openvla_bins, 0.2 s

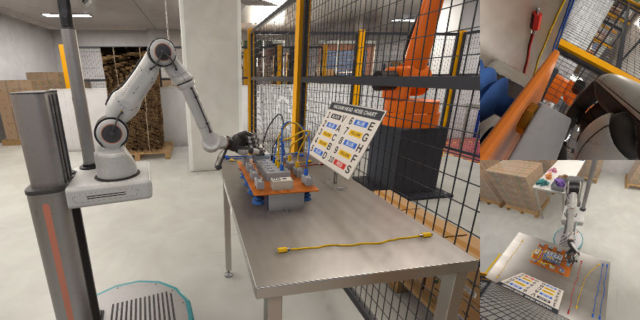R 121 -42 1416, 98 20 3, 2 -25 97, 0, tips 24 52 155, 26 79 157, 9 64 89, -14 61 80, -31 59 73. Base. Camera 1368, -1 -96 -28

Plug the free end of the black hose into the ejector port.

129 133 128 128 128 128 1 128 128 128 128 128 128 128 128 128 128 128 128 128 128 128 128 128 128
